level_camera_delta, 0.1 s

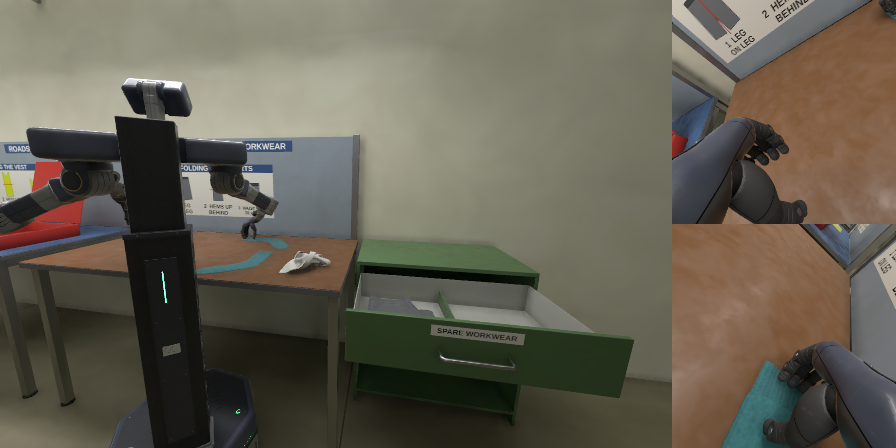R -554 383 1567, 0 100 0, -99 0 14, 47, tips 15 16 125, 21 77 125, 4 78 125, -12 78 122, -28 80 109. L -940 206 1148, 0 100 0, 20 0 -98, 58, tips 15 -10 124, 21 -83 125, 4 -83 125, -13 -83 122, -28 -86 110. Base. Camera 1199, 0 18 98, 100 -1 0

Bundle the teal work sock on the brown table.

R500503500500500500501t500500500m500500500r500500500l500500500 L500500500500500500501t500500500i500499500m500500500r501500500l500500500 B500500500
